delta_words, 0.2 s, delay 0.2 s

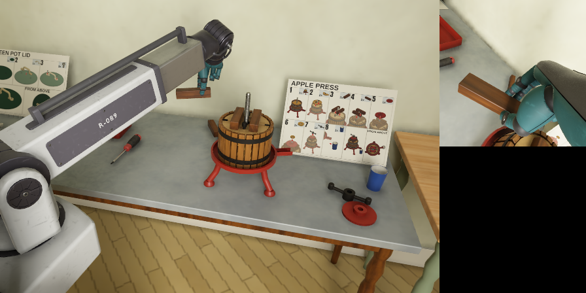R -45 445 1056, -13 99 -3, -6 2 100, 22, tips 15 27 122, 24 64 123, 6 65 122, -8 28 65, -16 31 57. Base. Camera 771, 2 53 84, 100 -3 0

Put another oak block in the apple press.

R right 0 tipaway 0 close 15t504530487i497482495m499486495r500501498l501500501 B535451500
